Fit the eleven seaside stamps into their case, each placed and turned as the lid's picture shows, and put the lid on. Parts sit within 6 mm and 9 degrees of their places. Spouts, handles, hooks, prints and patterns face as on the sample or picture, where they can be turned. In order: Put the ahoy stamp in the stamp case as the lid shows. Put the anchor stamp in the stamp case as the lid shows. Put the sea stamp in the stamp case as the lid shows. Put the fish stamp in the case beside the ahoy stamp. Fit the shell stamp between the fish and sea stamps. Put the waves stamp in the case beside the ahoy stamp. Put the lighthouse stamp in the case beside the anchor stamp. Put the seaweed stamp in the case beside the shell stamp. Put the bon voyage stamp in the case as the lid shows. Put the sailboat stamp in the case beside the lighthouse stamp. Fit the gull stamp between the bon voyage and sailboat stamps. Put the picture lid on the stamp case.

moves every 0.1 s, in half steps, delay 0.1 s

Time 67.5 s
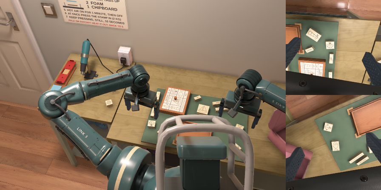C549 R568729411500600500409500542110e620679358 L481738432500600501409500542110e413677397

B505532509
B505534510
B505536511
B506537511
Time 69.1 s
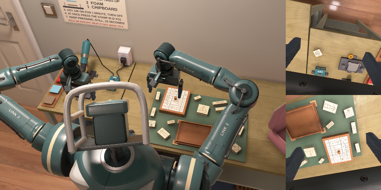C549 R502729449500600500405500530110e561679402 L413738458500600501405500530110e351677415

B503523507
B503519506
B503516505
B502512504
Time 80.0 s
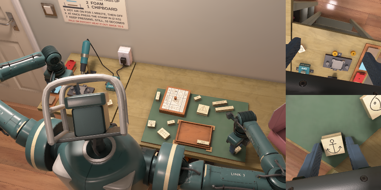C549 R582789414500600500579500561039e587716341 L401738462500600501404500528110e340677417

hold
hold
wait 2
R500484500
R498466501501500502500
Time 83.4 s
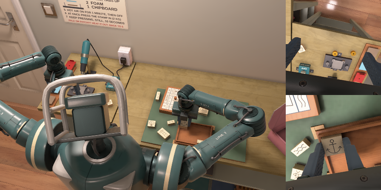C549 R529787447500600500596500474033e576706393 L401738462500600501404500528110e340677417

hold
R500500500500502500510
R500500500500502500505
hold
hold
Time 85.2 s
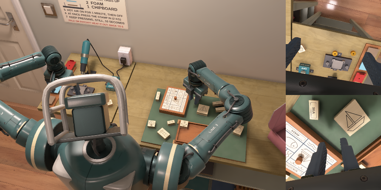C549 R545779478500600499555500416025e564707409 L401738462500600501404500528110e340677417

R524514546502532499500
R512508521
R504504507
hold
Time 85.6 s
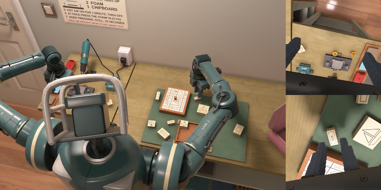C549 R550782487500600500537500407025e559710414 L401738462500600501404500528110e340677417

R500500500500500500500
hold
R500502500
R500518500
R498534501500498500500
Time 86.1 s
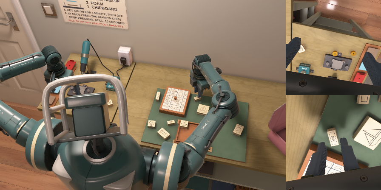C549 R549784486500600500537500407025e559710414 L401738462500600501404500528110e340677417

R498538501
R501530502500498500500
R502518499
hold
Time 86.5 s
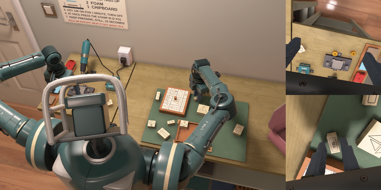C549 R549789487500600499538500408025e558714415 L401738462500600501404500528110e340677417

R500500500
R501500502500500500485
hold
hold
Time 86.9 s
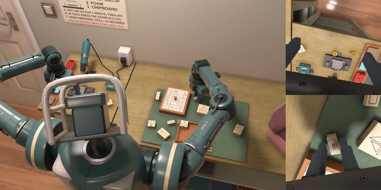C549 R549789487500600499538500408016e558714415 L401738462500600501404500528110e340677417

hold
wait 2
R500484500
R499466498502498499500
R501450493502490499500
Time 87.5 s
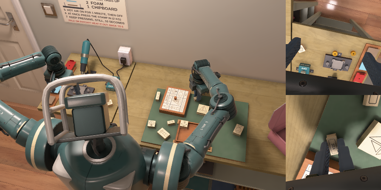C549 R549787487500600500538500408016e559712414 L401738462500600501404500528110e340677417

R502446483500476500500
R504460470500452500500
R505482456499432498500
R508498445497418499500
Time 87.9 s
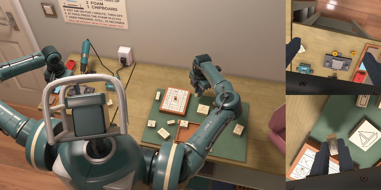C549 R550778482500600501560500420016e565707408 L401738462500600501404500528110e340677417

R509500442498410501500
R508500441498408501500e539490451
R506500442500406500500
R505500440498406501500
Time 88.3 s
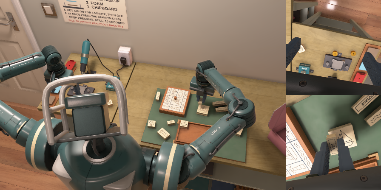C549 R552778470501600500596500473016e573706398 L401738462500600501404500528110e340677417

R506502442498406501500
R508500441500406500500
R508500441500406500500
R508500441498406501500
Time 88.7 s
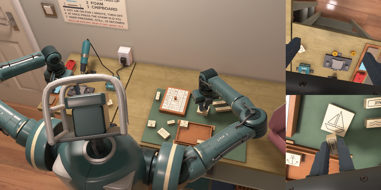C549 R553778457500600501592499540016e580707387 L401738462500600501404500528110e340677417

R506502442497408499500e521502452
R505506444499412498500e517498454
R505510451500420500500
R505510463498442501500
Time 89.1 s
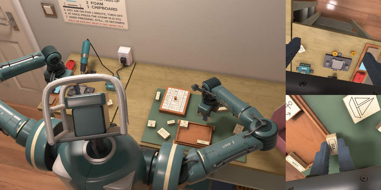C549 R554779444501600501542499591016e584707377 L401738462500600501404500528110e340677417

R503508477498464501500
R501504490500482500500
R501502497500494500500
hold
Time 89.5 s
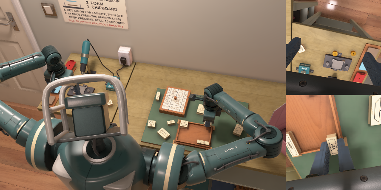C549 R555780441500600500526500597016e585708374 L401738462500600501404500528110e340677417

R500500500
hold
R500506500
R500512500
R500518500
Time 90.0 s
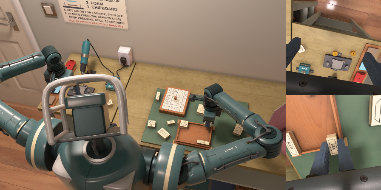C549 R555781441500600500527500596016e585709374 L401738462500600501404500528110e340677417

R500522500
R501522502
R504518503
R503512501
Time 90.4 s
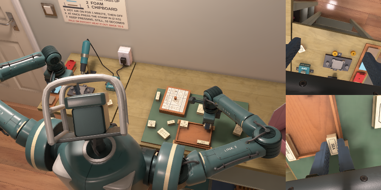C549 R555785441500600500527500596016e585710375 L401738462500600501404500528110e340677417

R501506502
hold
hold
R500500500
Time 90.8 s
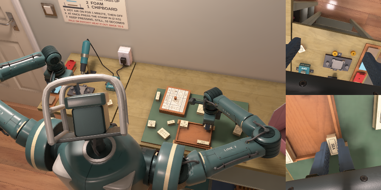C549 R555786442500600500527500596016e584710375 L401738462500600501404500528110e340677417

hold
R500500500500500500510
R500500500500500500505
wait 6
R500486500
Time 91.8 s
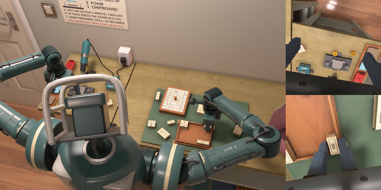C549 R555786442500600500527500596021e584710375 L401738462500600501404500528110e340677417

R502470499
R512454498500502500500
R528452496500506500540
R552468494500512500500
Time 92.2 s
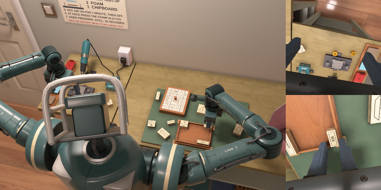C549 R559777441500600500529500596027e585708372 L401738462500600501404500528110e340677417

R575490490500518500500
R591502490500522500500e506498467
R597506489500522500500e505500472
R595512490500522500500
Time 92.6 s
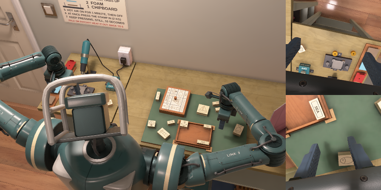C549 R576777439500600500542500591059e586708366 L401738462500600501404500528110e340677417

R588520490499520498500
R562520493499514498500
R538514495500508500500
R518506499
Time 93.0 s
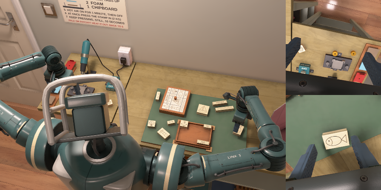C549 R590781437500600500552500586061e587710364 L401738462500600501404500528110e340677417

R507502501
hold
hold
R497518499
R498536501
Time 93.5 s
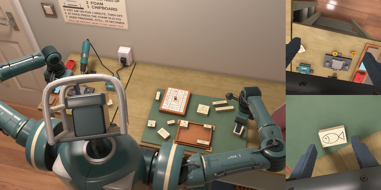C549 R591781438500600500552500586061e587711364 L401738462500600501404500528110e340677417

R500540500
R500532500
R500518500
hold
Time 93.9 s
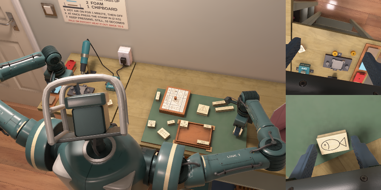C549 R590789437500600500552500586061e587713365 L401738462500600501404500528110e340677417

hold
R500500500500500500485
hold
hold
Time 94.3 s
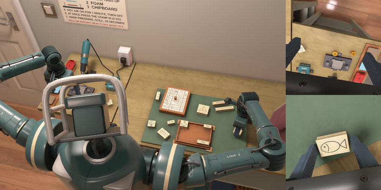C549 R590789438500600500552500586052e587713365 L401738462500600501404500528110e340677417

hold
hold
hold
R500484500
R497466499500502500500
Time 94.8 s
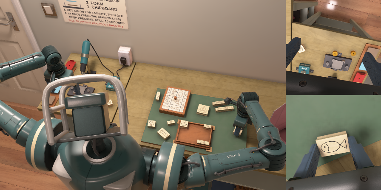C549 R590788437500600500552500586051e587713365 L401738462500600501404500528110e340677417

R489450497500510500500
R475448493500522500500
R453462490500542500500
R431482484500560500500
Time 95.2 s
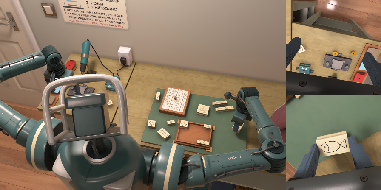C549 R585778436500600500565500576051e587711362 L401738462500600501404500528110e340677417

R418498480500574500500e500490488
R412500478500580500500
R408500478500584500500
R409502477499584503500
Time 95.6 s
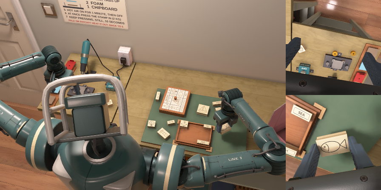C549 R564778431501600500597499522051e587709361 L401738462500600501404500528110e340677417

R413506480499580503500
R423510481500572500500
R442510487500554500500
R465508490500534500500
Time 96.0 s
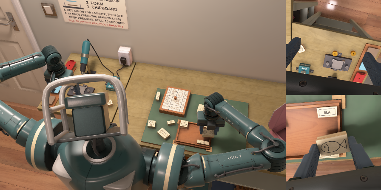C549 R551780428501600500598499480051e587710364 L401738462500600501404500528110e340677417

R484504495500516500500
hold
hold
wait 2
R500506500
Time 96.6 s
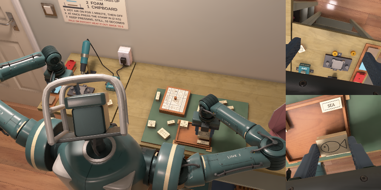C549 R549780428501600500596499473051e587710364 L401738462500600501404500528110e340677417

R500512500
R500518500
R500522500
R501522497
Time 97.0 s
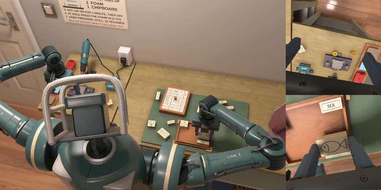C549 R549784428501600500596499473051e587711365 L401738462500600501404500528110e340677417

R503518496
R501510497501502502500
R502506499
R500502500500500500500
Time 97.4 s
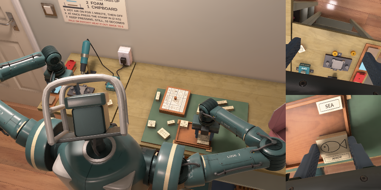C549 R549786427500600500596500473051e587712365 L401738462500600501404500528110e340677417

R500502500
R500500500
hold
R500500500500500500510
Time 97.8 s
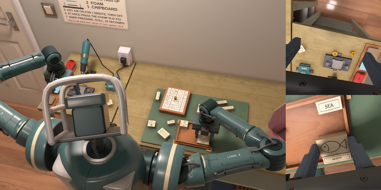C549 R549786427500600500596500473051e587712365 L401738462500600501404500528110e340677417

R500500500500500500505
hold
hold
hold
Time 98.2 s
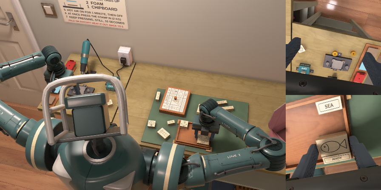C549 R549786427500600500596500473056e587712365 L401738462500600501404500528110e340677417

hold
R500486500e498490501
R498468501498500501500
R487456505
R472454511501498502487
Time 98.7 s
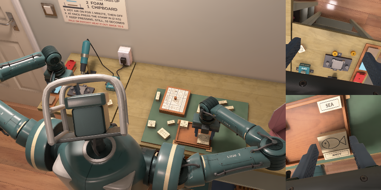C549 R548781427500600500596500473056e587709365 L401738462500600501404500528110e340677417

R447468520500496500500
R425486530500496500500
R407498538500496500500e470480595
R399500541500496500500e461482602
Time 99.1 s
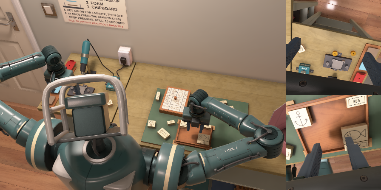C549 R534777433500600500597500476043e583706378 L401738462500600501404500528110e340677417

R395500543500496500500e452482603
R394502541500494500500
R395502543500494500500
R397506542501494502500
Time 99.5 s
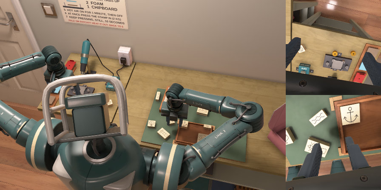C549 R508777443500600499598500480043e571703400 L401738462500600501404500528110e340677417

R403514540501496502500
R412520536501496502500
R437518526
R461514517
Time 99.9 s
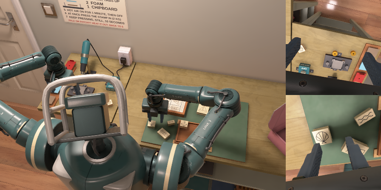C549 R493780449499600499598500482043e558706414 L401738462500600501404500528110e340677417

R483508507500498500500
hold
hold
R500500500
R500502500
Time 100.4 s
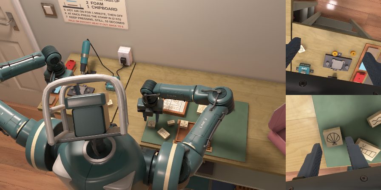C549 R491781450499600499599500483043e556707416 L401738462500600501404500528110e340677417

R500516500e497498502
R500532500e496508505
R500536500
R500532500
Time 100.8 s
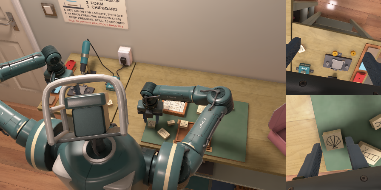C549 R491787450499600499599500483043e555708417 L401738462500600501404500528110e340677417

R500520500
hold
hold
R502500499502500499485
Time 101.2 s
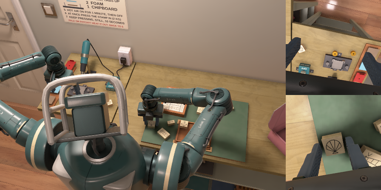C549 R491789450499600499599501483043e554710417 L401738462500600501404500528110e340677417

hold
R500500500
hold
hold
hold
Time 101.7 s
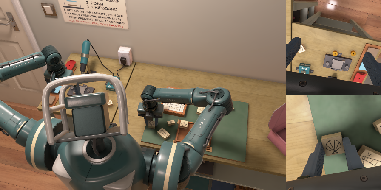C549 R491789450500600500599500483033e555709417 L401738462500600501404500528110e340677417

R500484500
R502468499
R514452497
R528446493500502500500
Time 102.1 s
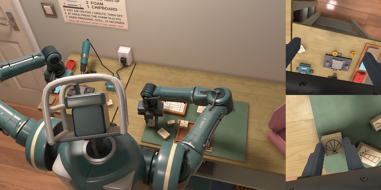C549 R492783450500600500599500483033e556706416 L401738462500600501404500528110e340677417

R557460487500504500500
R581484480498504501500
R601498476498504501500
R609500473499506498500
